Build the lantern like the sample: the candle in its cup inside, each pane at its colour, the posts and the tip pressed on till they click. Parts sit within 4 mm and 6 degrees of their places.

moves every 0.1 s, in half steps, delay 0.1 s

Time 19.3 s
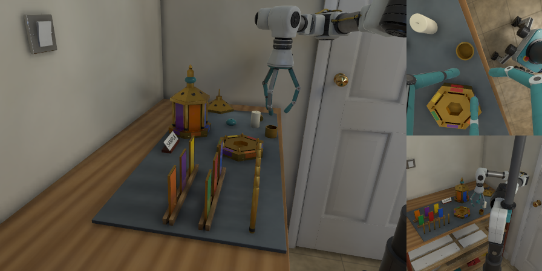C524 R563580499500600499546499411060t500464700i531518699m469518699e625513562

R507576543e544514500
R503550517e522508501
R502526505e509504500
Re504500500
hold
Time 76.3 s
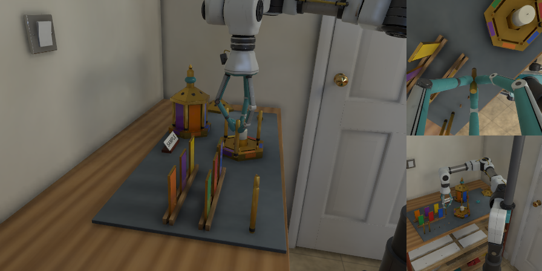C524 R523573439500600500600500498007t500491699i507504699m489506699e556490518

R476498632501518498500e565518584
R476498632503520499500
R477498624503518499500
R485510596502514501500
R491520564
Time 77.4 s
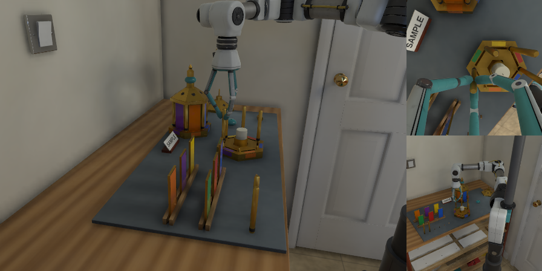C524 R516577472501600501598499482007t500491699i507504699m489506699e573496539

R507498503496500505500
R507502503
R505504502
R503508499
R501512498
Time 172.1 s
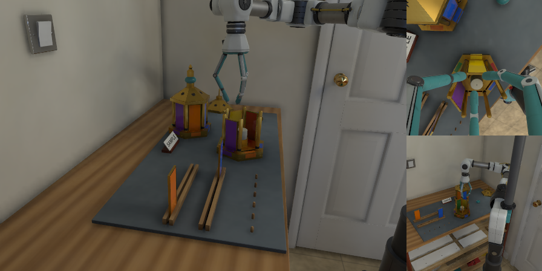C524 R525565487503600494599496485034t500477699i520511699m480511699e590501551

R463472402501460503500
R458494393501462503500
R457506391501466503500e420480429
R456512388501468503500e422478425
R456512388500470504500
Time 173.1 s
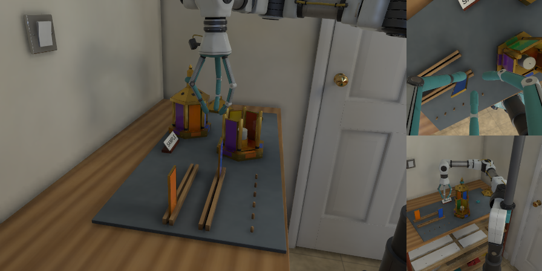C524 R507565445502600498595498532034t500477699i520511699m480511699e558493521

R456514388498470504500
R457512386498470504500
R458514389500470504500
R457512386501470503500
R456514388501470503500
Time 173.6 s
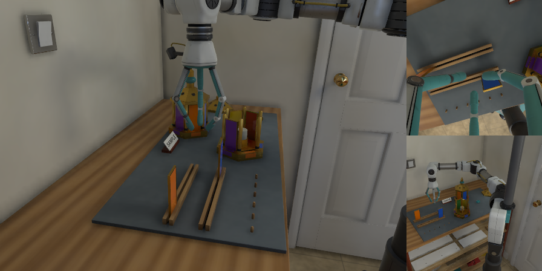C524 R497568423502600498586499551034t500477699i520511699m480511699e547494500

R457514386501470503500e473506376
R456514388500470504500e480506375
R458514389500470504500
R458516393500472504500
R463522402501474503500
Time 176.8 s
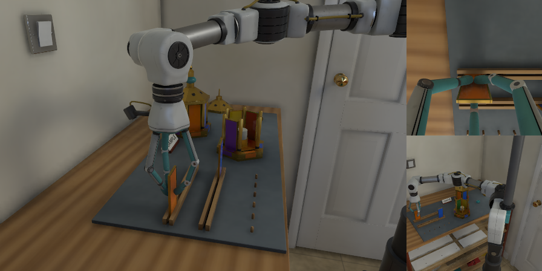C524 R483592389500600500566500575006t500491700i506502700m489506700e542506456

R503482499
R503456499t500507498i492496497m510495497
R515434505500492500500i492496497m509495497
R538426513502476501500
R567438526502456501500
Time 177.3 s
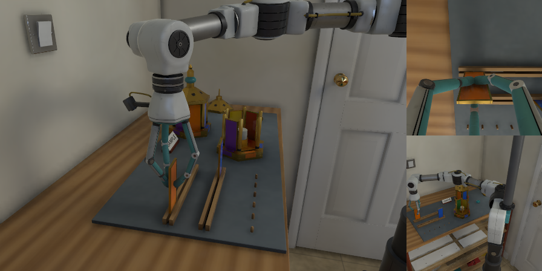C524 R484586390500600500565500576002t500494699i505502699m491506699e542504457

R596456535502438501500
R614472545502426501500
R623482549503418499500
R619484553503416499500
R614484558503414497500e513486589
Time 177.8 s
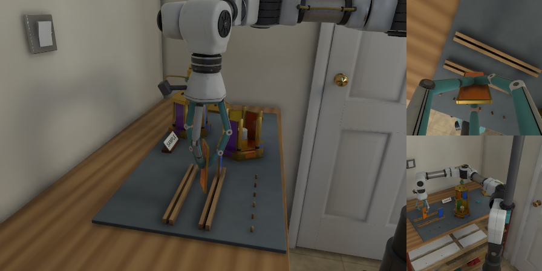C524 R503579397498600501524500597002t500494699i505502699m491506699e542498475

R605486565505414498500e516486586
R598486570505414498500e520488588
R588486577505416498500e524494588
R580486584504416495500e529498592
R571486591504416495500e534498599
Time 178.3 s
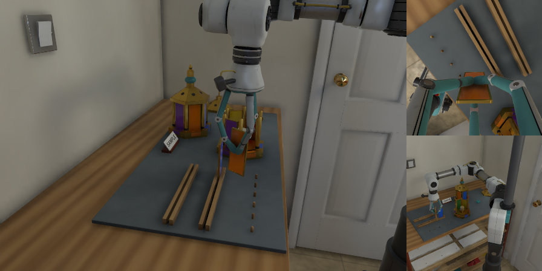C524 R522576411498600503465497594002t500494699i505502699m491506699e545495493

R561484598504416495500
R554486603506416496500
R545486610506416496500
R535486617506414496500
R528486622504414495500
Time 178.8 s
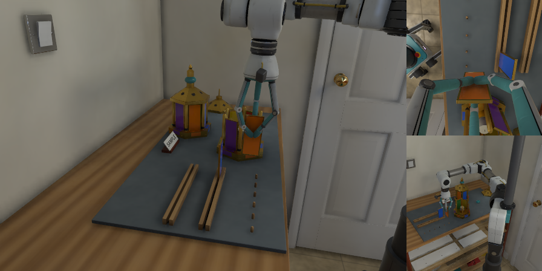C524 R533574432498600504419496559002t500494699i505502699m491506699e553495513

R524488627504426495500
R520492632503448497500
R516510615503470497500
R510538581
R503562547
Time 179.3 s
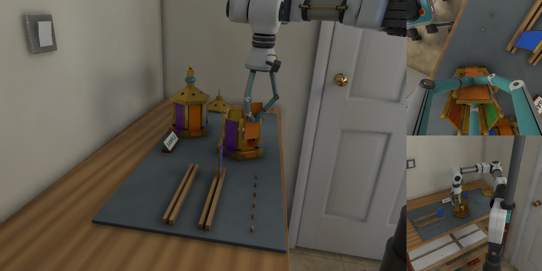C524 R537574457498600505402497522002t500494699i505502699m491506699e569497535

R497570525
R497556516
R500532509
R502512505
hold
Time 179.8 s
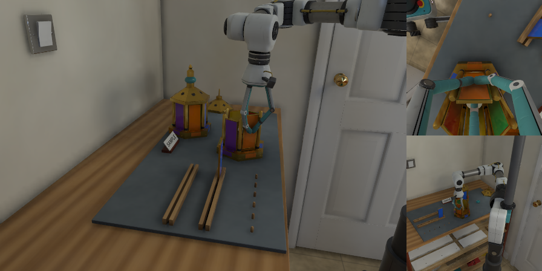C524 R537585462498600506402497520002t500494699i505502699m491506699e573500539

R503498499
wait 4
R502498496
hold
hold
hold
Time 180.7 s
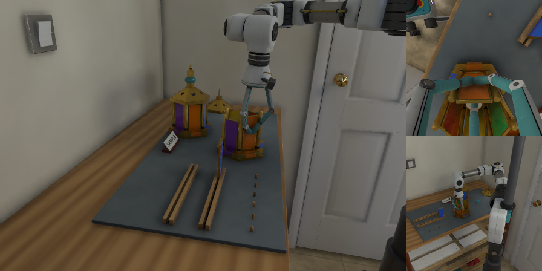C524 R537585462498600506402497520002t500494699i505502699m491506699e573500538

hold
R504496502494500499500
R503494503490502498500
hold
hold
hold
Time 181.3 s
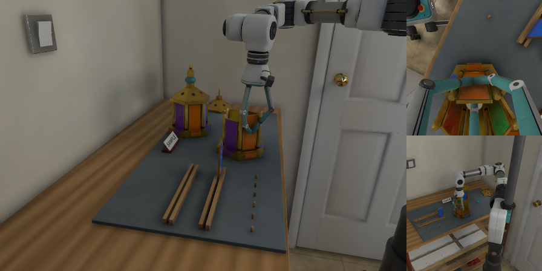C524 R537585463499600502402499521002t500494699i505502699m491506699e575501540

hold
hold
hold
R506498501
hold
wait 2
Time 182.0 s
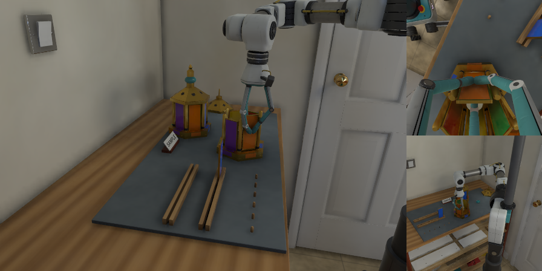C524 R537585463499600501402499521002t500494699i505502699m491506699e575501541

hold
R501498498
hold
R502502496
R502504496
R503508499
R503512499
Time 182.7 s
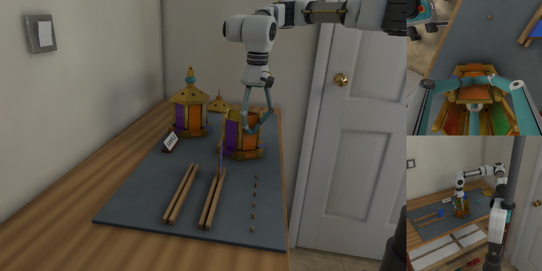C524 R537586462500600502402499521002t500494699i505502699m491506699e575501540

R503514499
R503516499
R503514499
R503512499
hold
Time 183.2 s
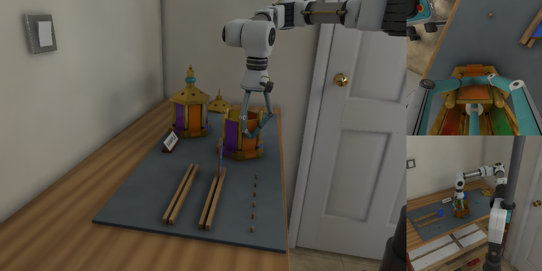C524 R537589463500600502402499521002t500494699i505502699m491506699e575501540

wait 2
Rt500504498i494497497m507496497
Rt500501499i498499499m502499499
Rt500499500i501500500m499500500
Rt500499500i501501500m499501500
Rt500498500i502501500m499501500
Rt500498500i502501500m498501500
Rt500494500i506504500m496502500
Rt500489500i511507500m491505500
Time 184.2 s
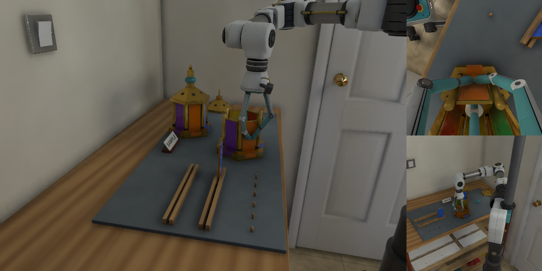C524 R537590463499600501402499521008t500491699i507503699m488507699e575501540

Rt500488500i511507500m491505500
Rm495503500
Ri503502500m499500500
hold
R503494499
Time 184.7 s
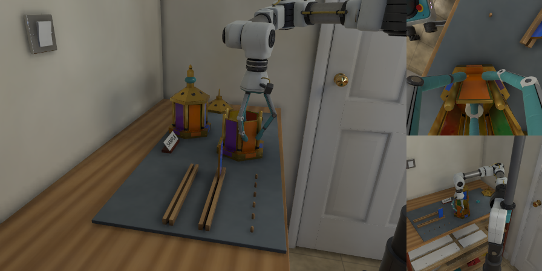C524 R537590463499600501402499521034t500477699i520511699m479512699e575501540

R503472499
R502444496
R498408490
R491386481500496500500
R479388464500474500500
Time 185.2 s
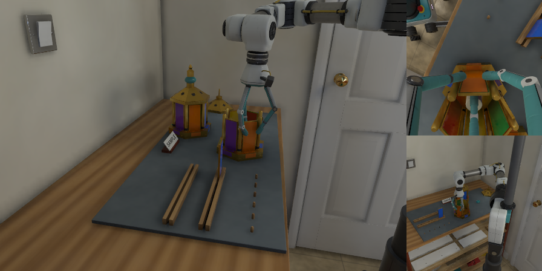C524 R536583462499600501402499521034t500477699i520511699m479512699e575500540

R468408448500450500500
R454438431500430500500
R446460416501422498500
R434478402500418500500
R429488394498418499500
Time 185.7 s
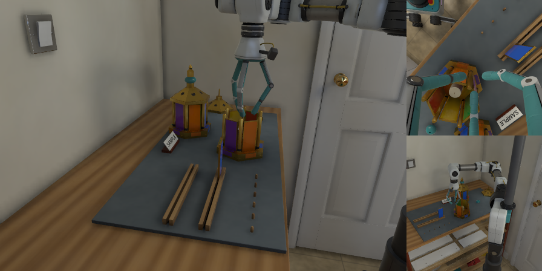C524 R529566452499600501401499489034t500477699i520511699m479512699e566497532

R432498397498418499500
R441508408498420499500
R455534429499426502500
R468560448499438502500
R483582470499460502500e485500474
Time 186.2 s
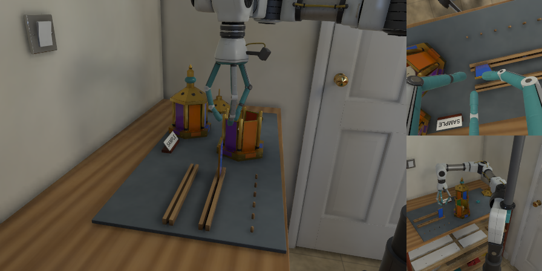C524 R516567433501600500422501438034t500477699i520511699m479512699e553497513

R492588488e494502489
R499586497499492502500e499506497
R503582499
R504572500
R504560500
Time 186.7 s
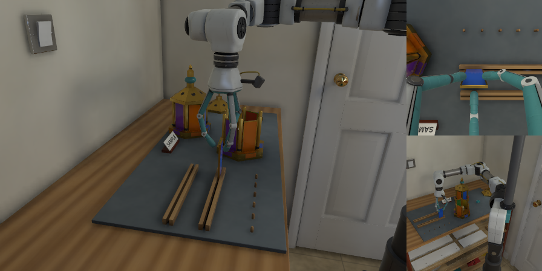C524 R513584429500600500434500425034t500477699i520511699m479512699e551499509

R504536500
hold
hold
R503498499
hold
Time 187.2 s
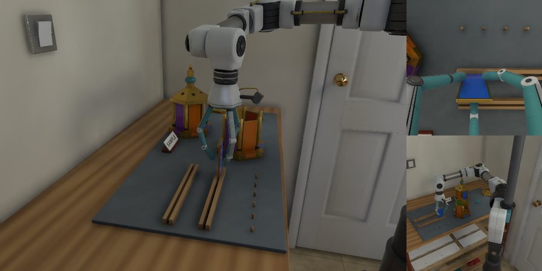C524 R513592429500600500434500425034t500477699i520511699m479512699e551502508

hold
hold
hold
R501496498
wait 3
Rt500501500i498499500m502499500
Rt500504500i496498500m504498500
R504498500i496498500m504498500
Rt500504500i496498500m504498500
Rt500504500i496498500m504498500
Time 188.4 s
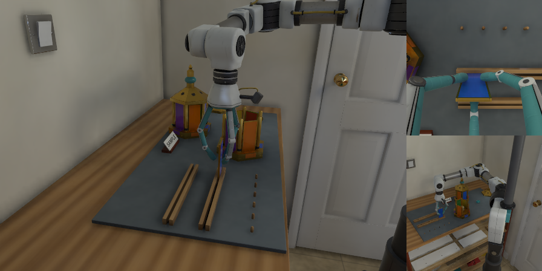C524 R513592429500600500434500425025t500481699i516509699m483510699e551502508

Ri496498500m504498500
Rt500504500i496498500m504498500
Ri496498500m504498500
Rt500504500i496498500m504498500
Rt500504500i496498500m504498500
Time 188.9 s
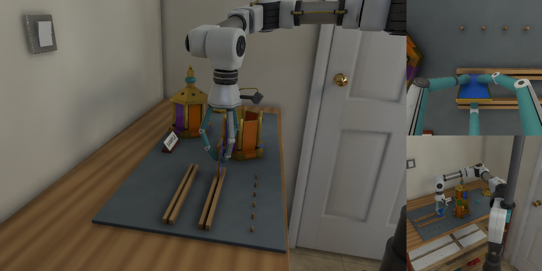C524 R513592429500600500434500425012t500487699i510506699m489506699e551502508

Ri496497500m504497500
Rt500504501i500499500m500499500
Ri501501500
Rt500505500m500500499
Rt500503498i494497498m507496497
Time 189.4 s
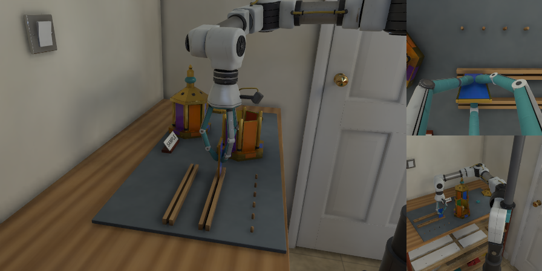C524 R513592429500600500434500425007t500492700i509505700m490506700e551502508

Rt500505497i489494496m513493495
R503492499
R503470499t500505498i493498498
R504440500m510494497
R505404502
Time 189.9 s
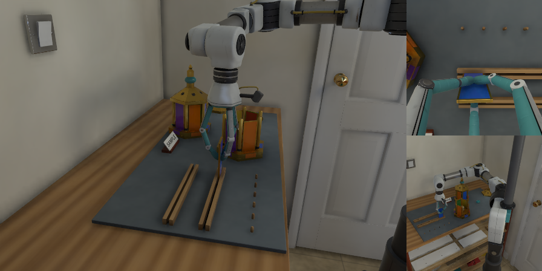C524 R513590429500600500434500425003t500493699i505502699m491505699e551502508

R512376508
R522364523501502503500
R540368542i492499497
R560388566
R576410585501500503500
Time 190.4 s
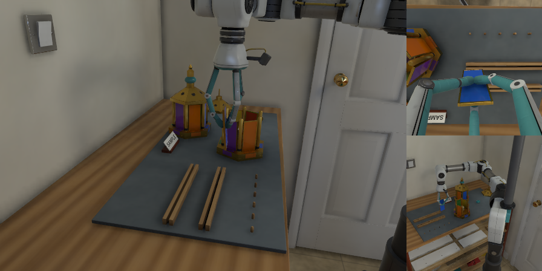C524 R516567434498600500434499425002t500493699i505502699m491505700e553495514

R585430598501500503500i492500498m510493496e573486601
R589442604
R592448607504502502500
R594454608t500505498i493496497m510494496
R594468608504502502500
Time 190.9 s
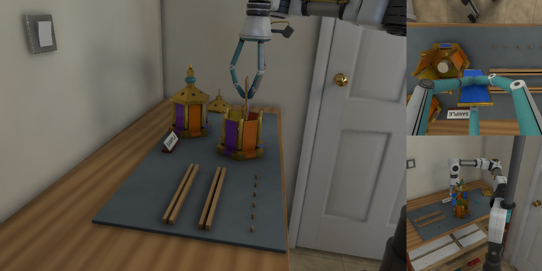C524 R533553454496600500433498425002t500494699i505503699m491505700e567492533

R593490605
R578536585501500503500
R557580563
R533616534502500501500
R515628516
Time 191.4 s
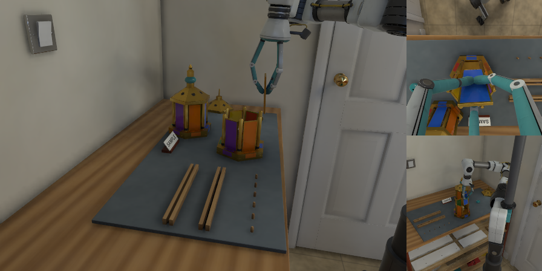C524 R548558472494600501433497426002t500493699i505502699m491505700e588498549

R502620505
R495604502
R488584501
R486568502
R490544502i492498497
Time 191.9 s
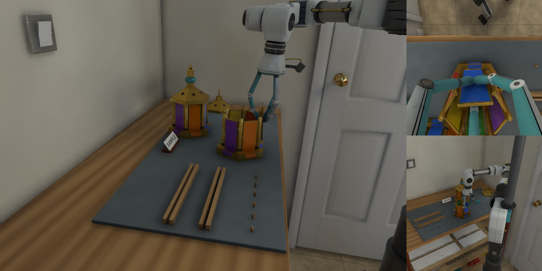C524 R548581473495600502433498426002t500493699i505502699m491505700e591500551

hold
hold
hold
hold
R503496497501498507500
